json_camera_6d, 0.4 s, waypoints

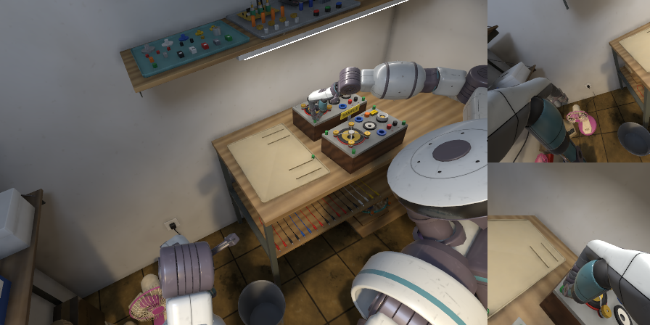R 341 -219 1307, 8 67 74, -71 -48 51, 0, tips 21 48 153, 26 63 155, 9 54 87. L -127 272 694, 16 71 69, 69 43 -59, 119, tips 21 14 152, 30 -130 154, 6 -130 154. Base. Camera 944, -16 -71 -69
{"right": {"position": [0.341, -0.219, 1.307], "rotation": [-0.696, 0.570, -0.437, -0.714, -0.481, 0.509], "gripper": 0.000, "thumb": [0.021, 0.048, 0.153], "index": [0.026, 0.063, 0.155], "middle": [0.009, 0.054, 0.087]}, "left": {"position": [-0.127, 0.272, 0.694], "rotation": [0.711, -0.566, 0.417, 0.686, 0.427, -0.589], "gripper": 0.119, "thumb": [0.021, 0.014, 0.152], "index": [0.030, -0.130, 0.154], "middle": [0.006, -0.130, 0.154]}, "base": [0.000, 0.000, 0.000]}

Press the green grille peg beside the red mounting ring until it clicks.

{"right": {"position": [0.344, -0.207, 1.321], "rotation": [-0.696, 0.572, -0.435, -0.713, -0.473, 0.518], "gripper": 0.001, "thumb": [0.022, 0.057, 0.152], "index": [0.027, 0.056, 0.152], "middle": [0.009, 0.054, 0.088]}, "left": {"position": [-0.128, 0.270, 0.696], "rotation": [0.711, -0.565, 0.418, 0.686, 0.425, -0.591], "gripper": 0.119, "thumb": [0.021, 0.014, 0.152], "index": [0.030, -0.130, 0.154], "middle": [0.006, -0.130, 0.154]}, "base": [0.000, 0.000, 0.000]}
